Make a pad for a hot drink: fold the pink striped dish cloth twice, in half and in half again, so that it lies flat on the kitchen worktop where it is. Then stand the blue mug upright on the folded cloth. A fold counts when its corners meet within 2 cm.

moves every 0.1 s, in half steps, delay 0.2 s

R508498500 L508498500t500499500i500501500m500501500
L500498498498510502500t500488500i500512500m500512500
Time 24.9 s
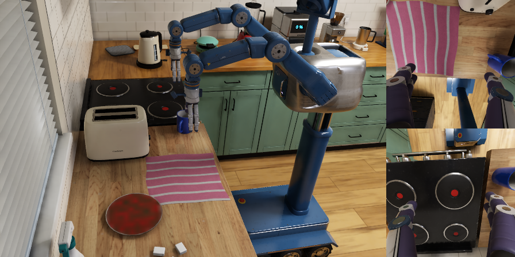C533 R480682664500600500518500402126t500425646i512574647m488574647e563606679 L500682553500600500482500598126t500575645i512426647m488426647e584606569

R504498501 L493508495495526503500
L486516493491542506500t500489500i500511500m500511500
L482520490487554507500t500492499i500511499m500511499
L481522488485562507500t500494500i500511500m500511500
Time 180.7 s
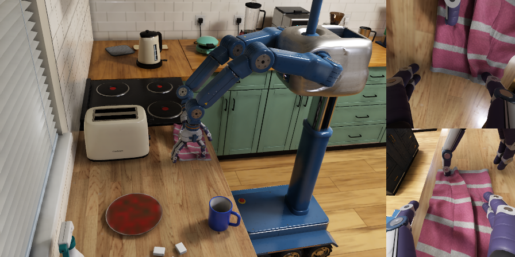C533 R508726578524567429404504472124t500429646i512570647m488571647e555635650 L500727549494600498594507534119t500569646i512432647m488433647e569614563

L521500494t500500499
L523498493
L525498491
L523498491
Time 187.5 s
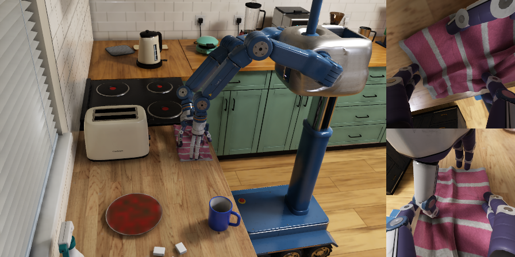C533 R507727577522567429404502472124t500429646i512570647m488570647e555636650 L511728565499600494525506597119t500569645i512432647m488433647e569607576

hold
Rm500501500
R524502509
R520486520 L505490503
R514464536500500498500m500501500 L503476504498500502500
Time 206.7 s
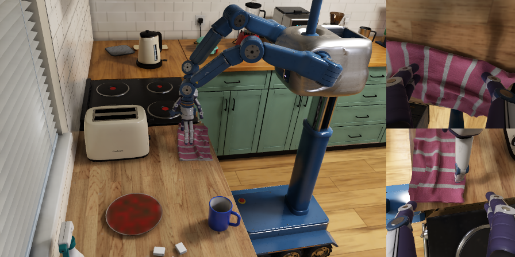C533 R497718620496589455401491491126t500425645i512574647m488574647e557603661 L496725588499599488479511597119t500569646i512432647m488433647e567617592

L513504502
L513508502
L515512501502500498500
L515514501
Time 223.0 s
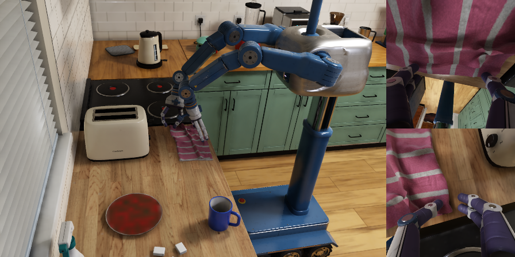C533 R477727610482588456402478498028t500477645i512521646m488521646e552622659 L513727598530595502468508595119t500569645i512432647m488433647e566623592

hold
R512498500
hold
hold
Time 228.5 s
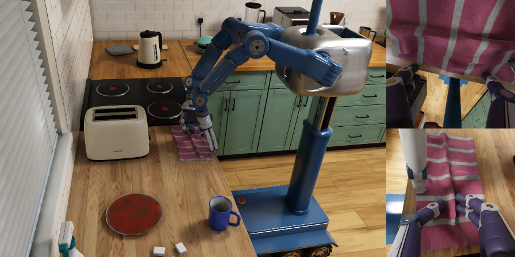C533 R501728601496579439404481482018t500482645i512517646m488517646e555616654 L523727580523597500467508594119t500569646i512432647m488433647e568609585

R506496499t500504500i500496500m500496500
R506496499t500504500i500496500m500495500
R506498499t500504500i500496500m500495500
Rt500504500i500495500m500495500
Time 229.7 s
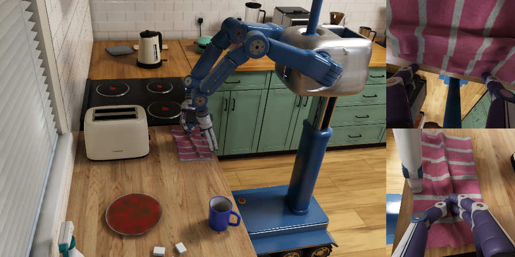C533 R500727602495579439404480482000t500495647i512504648m488507648e555616655 L523728580523597500467508594119t500569645i512432647m488433647e568609585

R512500498t500515492i500488494m500486493
R512496498t500515492i500488494m500485493
R512492500m500485494 Lt500500501
R512488500t500512494i500491496m500487495
R514484499t500508496i500494497m500490496
R516482499t500507497i500495498m500491497
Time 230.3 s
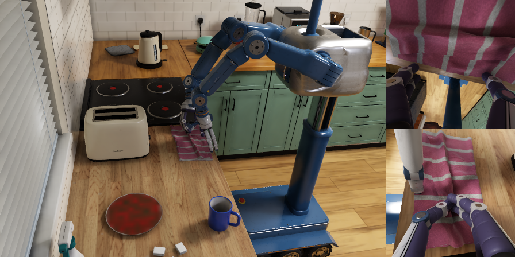C533 R501727602496579439404481482000t500496646i512502646m488507648e555615654 L523728580523597500467508594119t500569645i512432647m488433647e568609585

R521482502
R527486503
R529490502
R529494502
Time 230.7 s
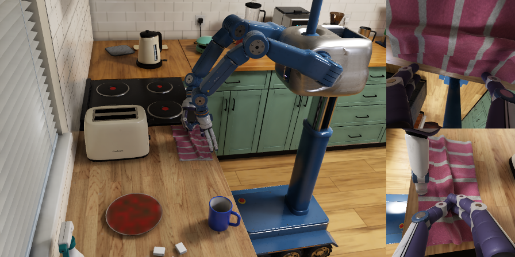C533 R502724602496579439404481482000t500496646i512502647m488506648e556612654 L523728580523597500467508594119t500569646i512432647m488433647e568609585

R529498502
R527500501
R520500500
hold
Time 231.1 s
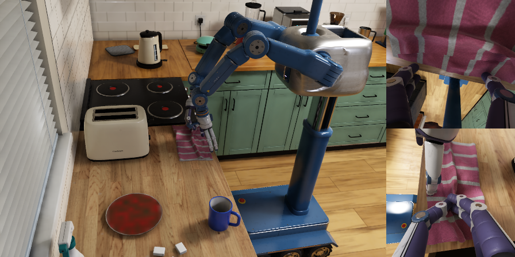C533 R506723603495579439404481482000t500496646i512502647m488506648e558609652 L523728580523597500467508594119t500569646i512432647m488433647e568609585

R510498500
hold
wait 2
R504500499
R500500498
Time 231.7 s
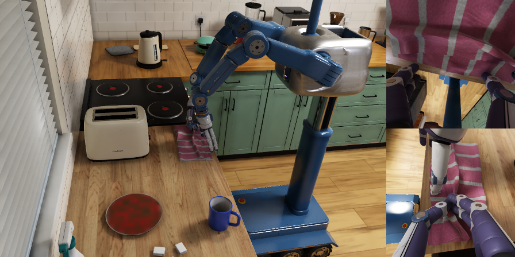C533 R508724603496579439404481482000t500496646i512502647m488506648e559609652 L523728580523597500467508594119t500569646i512432647m488433647e568609585

R495502497
R493504497
R495506497
R499506496
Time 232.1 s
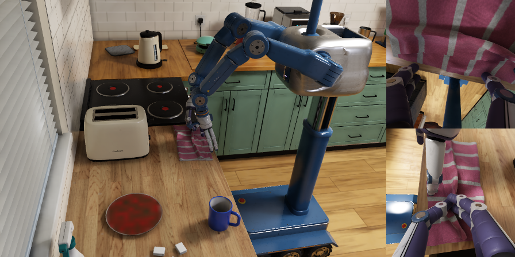C533 R505725602496579439404481482000t500496646i512502647m488506648e557611653 L523728580523597500467508594119t500569646i512432647m488433647e568609585

R504504497
hold
hold
hold
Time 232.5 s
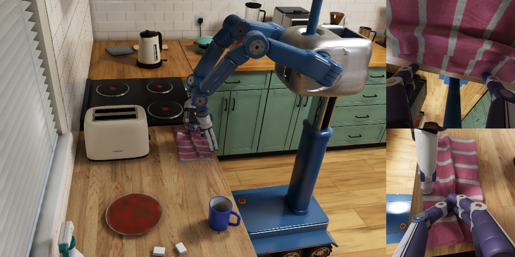C533 R504726602496579439404481482000t500496646i512502647m488506648e557613653 L523728580523597500467508594119t500569646i512432647m488433647e568609585

Rt500506497i500496498m500494497
Rt500497499i500505499m500502498
Rt500487500i500514500m500511499
Rt500483500i500516500m500514499
Rt500485500i500514501m500513500
Rt500492500i500508500m500507500
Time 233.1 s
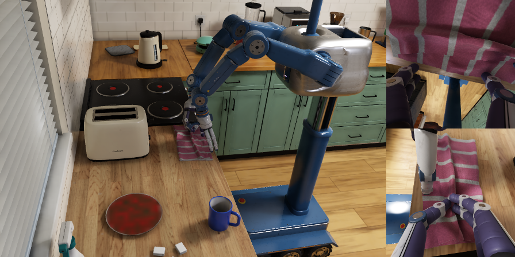C533 R504726602496579439404481482003t500489646i512509646m488511647e557613653 L523728580523597500467508594119t500569646i512432647m488433647e568609585

Rt500498500
hold
hold
hold
hold
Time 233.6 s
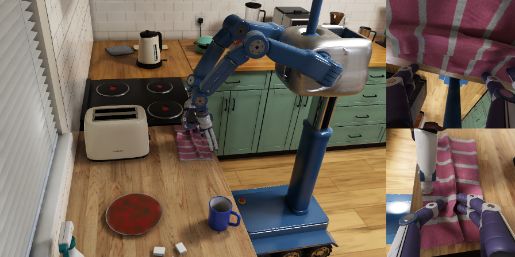C533 R504726602496579439404481482024t500479646i512520646m488520647e557613653 L523728580523597500467508594119t500569646i512432647m488433647e568609585

Lt500500499
R508488498498500498500 L504494501500504500500
R504470499499502496500 L504482499500506500500
R496458499499508494500 L503468493504518501500
R489458496498514490500 L501456485509538502500t500500501
R489468494497520484500 L501458484513556502500
R489480494498524480500 L501472485516570501500
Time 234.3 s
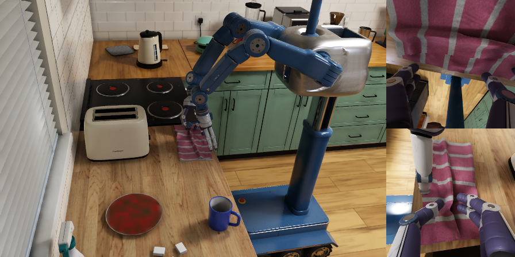C533 R503721602496579439403483485024t500479646i512520646m488520647e558610653 L522725579523597499473507596119t500569645i512432647m488433647e569607585

R489490494498528478500 L501486485517576503500
R489494494498530478500 L501490484519578502500
R490494492498528478500 L499490486517578503500
R492494491498528478500 L502492489517580503500
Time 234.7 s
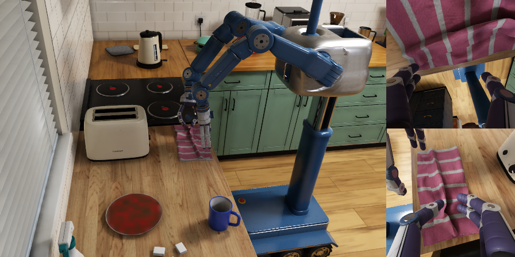C533 R498717601496579439400496502024t500479646i512520646m488520647e557609654 L522719575521598500519496598119t500569646i512432647m488433647e571602582

R494494493498528478500 L503494493517580503500
R494494493498528478500 L504496497517578503500
R494494493498528480500 L504498501515578503500
R494494493498528480500 L504498501515580503500
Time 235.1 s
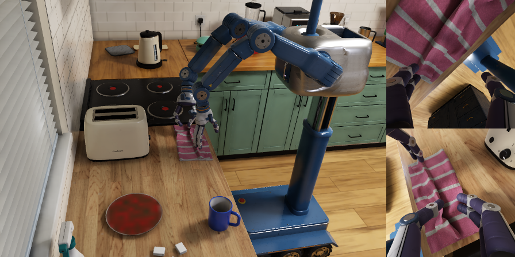C533 R495717600496579439403512523024t500479646i512520646m488520647e556611655 L521717572519598500569486571119t500569646i512432647m488433647e572601580

R494494491496528478500 L504498501517582503500
R494496491496528478500 L504498501517582505500
R496496493498528480500 L503498504515580505500
R498496492498526480500 L502498508513578503500
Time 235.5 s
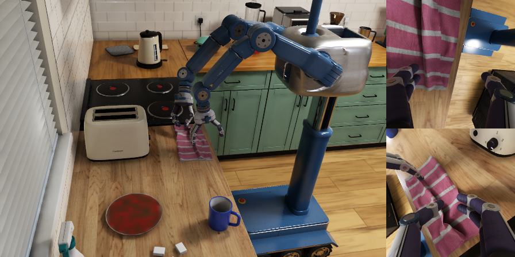C533 R491716598495579439413527542024t500479646i512520646m488520647e555614655 L521717572517598501596483521119t500569646i512432647m488433647e572600579

R502496491496526480500 L500498512513578503500
R503496493496526480500 L498498519513580505500
R500496492496526480500 L498498521513580505500
R500498492498526480500 L500498520513582503500
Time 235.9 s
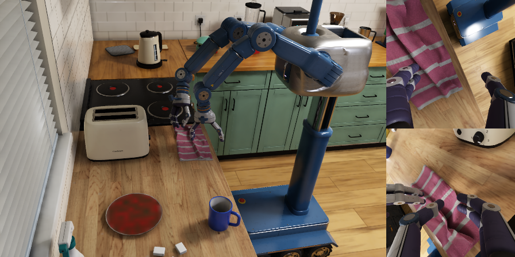C533 R489717596495579439428539557024t500479646i512520646m488520647e554616655 L520718573515599502592486463119t500569646i512432647m488433647e572600580

R500498492498528480500 L495498527513578503500
R505498493497530476500 L487500546511570504500
R507498494497534474500 L479502566509560504500
R510500498496536472500 L473506579509552504500
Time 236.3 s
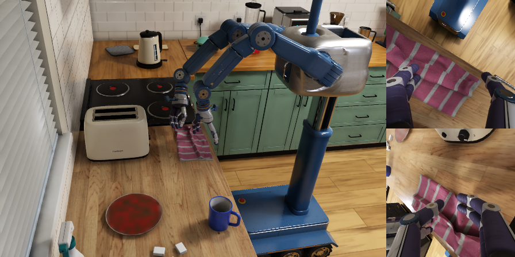C533 R487717595495580440447549569024t500479646i512520646m488520647e554619655 L519718577513599502558494419119t500569646i512432647m488433647e572600583

R512504498495530476500 L474512575509542502500
R514512499497520484500 L481522557506526501500
R514512499 L490522533504512501500
R514504499500502498500 L498512513502504502500
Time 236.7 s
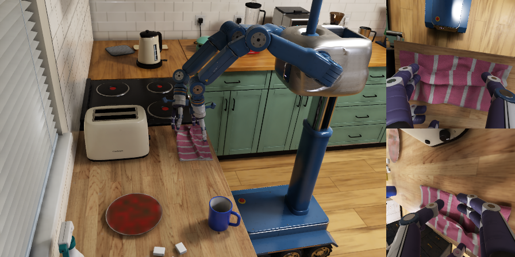C533 R486718594495580440475558578024t500479646i512520646m488520647e554621655 L513719591512599503523500403119t500569646i512432647m488433647e571605592

R514498499
hold
hold
L507496505
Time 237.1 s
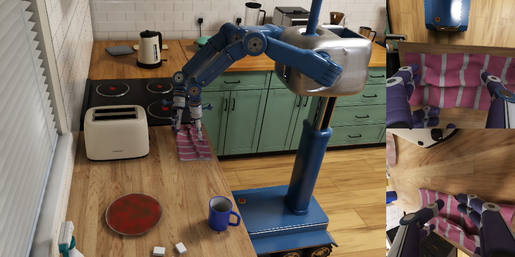C533 R485720594494580440480558579024t500479646i512520646m488520647e553622655 L510723594512599503518501402119t500569646i512432647m488433647e569610593

R516500501
R520502500497498496500 L505500503502504502500
R524502499495498497500 L505504503502506502500
R524504499 L505508503
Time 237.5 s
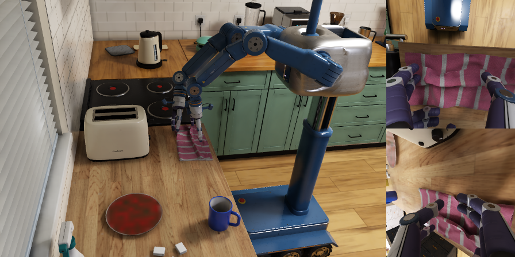C533 R485720593494580440480558579024t500479646i512520646m488520647e553623655 L510723594512599504518501402119t500569646i512432647m488433647e569609593

R520508500498500498500 L505508503
R516510501 L505508503
R515508503 L507510503
R515508503 L507510505
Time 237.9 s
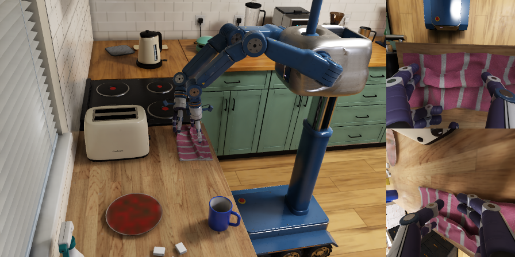C533 R487721593496579439481560578024t500479646i512520646m488520647e553623655 L510724594512599504516502401119t500569646i512432647m488433647e569611592

R517508503 L505508505
R516508501500498498500 L505506505
R516506501
R517506503
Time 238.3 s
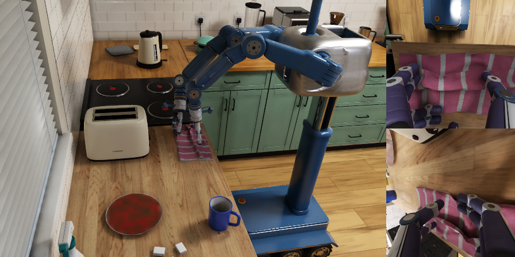C533 R487724593496579439481560578024t500479646i512520646m488520647e553625655 L510727594512599504516502401119t500569646i512432647m488433647e568613592

R519506504
R519506504
R519506504
R519506502 L507498503
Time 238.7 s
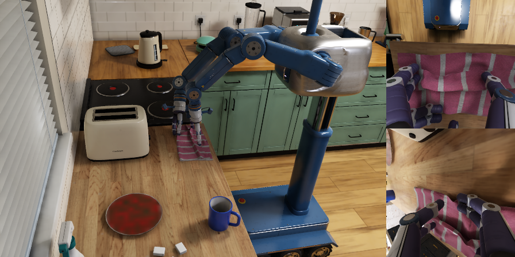C533 R487725593496579439481559578024t500479646i512520646m488520647e552628655 L510728594512599504516502401119t500569646i512432647m488433647e568613592

L507500503
R519498504 L507496503
R521498504m500503501
Rm500503501 L505496505
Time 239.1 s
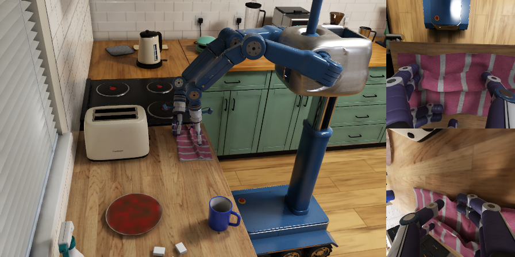C533 R486726593496579439480560578023t500479646i512520646m488518646e552629655 L510728594511599504516502401119t500569646i512432647m488433647e568613592

hold
hold
hold
hold
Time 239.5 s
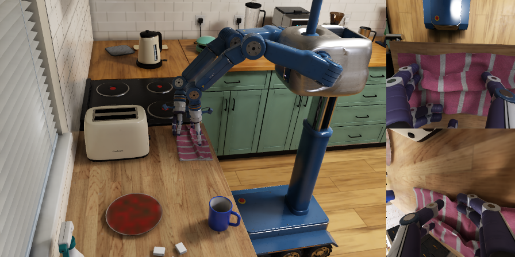C533 R487726593496579439480559578023t500479646i512520646m488519647e552628655 L510728594512599504516502401119t500569646i512432647m488433647e568613592

R519502502m500503500 L507500503500502500500
R521504502 L507502505
L507502505
L507502505
Rm500504502 L509500504
L513500505
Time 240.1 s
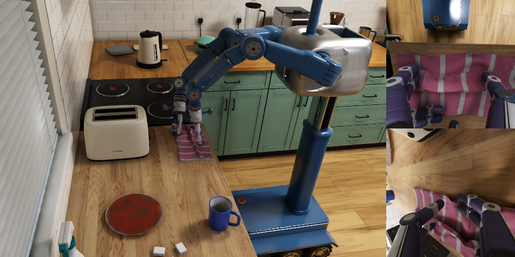C533 R487726593496579439480559578023t500479646i512520646m488519646e552628655 L510728594512599503515502401120t500569646i512432647m488433647e568614592

L520500506
Rm500505502 L524498505t500499500m500499500
L526498507
L526498509
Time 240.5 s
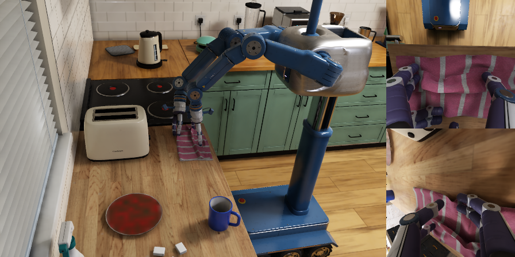C533 R487726593496579439480559578023t500479646i512520646m488519646e552628655 L512728594512599503515501401120t500570646i512432647m488432647e568613593

R519504502m500506502 L526498509
L526498507
L522498506m500501500
R521504504 L516498507
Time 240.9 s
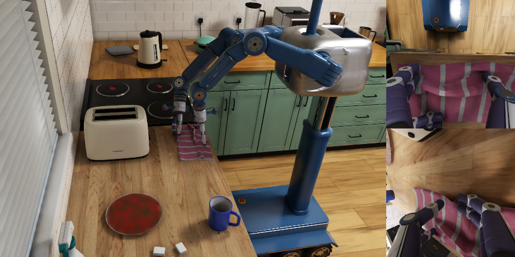C533 R487726593496579439480559578023t500479646i512520646m488519646e552628655 L516728595511599503515501401120t500569645i512432647m488431647e570610595

hold
Rm500506501
hold
hold
